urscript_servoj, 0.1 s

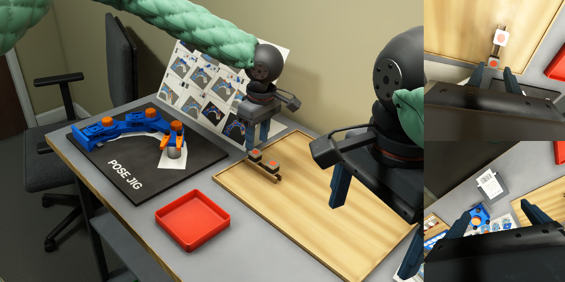R joints 111 71 -86 132 -69 103 -99, 526 -331 299, 0 0 -100, 32 95 0, 110. L joints 113 28 -122 99 108 -68 152, 793 72 94, 0 0 -100, -100 0 0, 42. Torso joints 610. Base. Camera 161 -435 663, 56 59 -58, 73 -68 1
servoj([1.9440, 1.2434, -1.5070, 2.2970, -1.2066, 1.7971, -1.7220]) # right
rq_move(0) # right
servoj([1.9751, 0.4894, -2.1235, 1.7259, 1.8893, -1.1800, 2.6476]) # left
rq_move(158) # left
set_torso([0.610])
set_base([0.000, 0.000, 0.0000])

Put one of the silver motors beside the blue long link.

servoj([1.9437, 1.2450, -1.5070, 2.2972, -1.2068, 1.7968, -1.7233]) # right
servoj([1.9662, 0.4895, -2.1256, 1.7276, 1.8781, -1.1711, 2.6495]) # left
set_base([0.000, 0.000, 0.0002])
